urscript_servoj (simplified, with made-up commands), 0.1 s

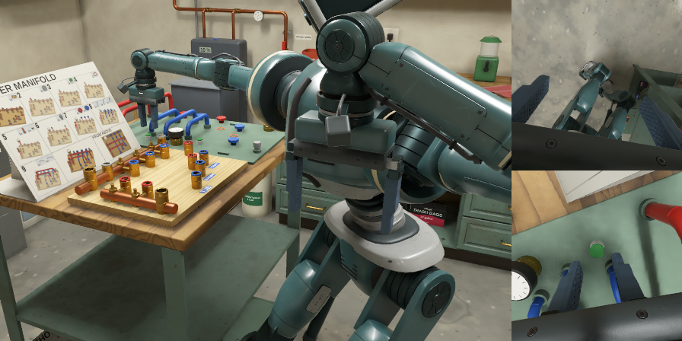R joints -44 84 54 46 80 -95 -83, 232 -776 921, 0 1 -100, 56 -83 0, 36. L joints 128 78 -87 129 -57 115 -86, 270 309 1111, 0 1 -100, 58 -82 0, 110. Torso joints 354. Base. Camera 613 760 1399, -41 -83 -39, -89 45 0
right: servoj([-0.7607, 1.4697, 0.9420, 0.8048, 1.4010, -1.6501, -1.4408])
right: rq_move(171)
left: servoj([2.2361, 1.3566, -1.5177, 2.2434, -0.9862, 2.0103, -1.5055])
left: rq_move(0)
set_torso([0.354])
set_base([0.000, 0.000, 0.0000])

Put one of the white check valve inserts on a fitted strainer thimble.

right: servoj([-0.7629, 1.4715, 0.9311, 0.8048, 1.4104, -1.6417, -1.4377])
set_base([0.000, 0.000, 0.0002])
